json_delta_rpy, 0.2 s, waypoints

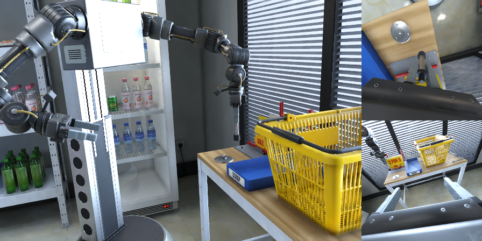R 370 -446 273, 73 61 -30, 64 -77 2, 110. L 560 253 154, 0 0 -100, -29 96 0, 21. Base. Camera 1030 -1081 505, -48 84 -24, 87 48 -6

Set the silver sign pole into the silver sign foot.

{"right": {"position": {"x": 0.2, "y": -1.2, "z": -0.6}}, "left": {"position": {"x": -10.7, "y": -51.8, "z": 1.3}, "rotation": {"roll": 0.1, "pitch": -0.2, "yaw": -1.0}, "grip": 0.00}, "base": {"forward": -0.1, "left": 0.0, "turn_left": -0.1}}
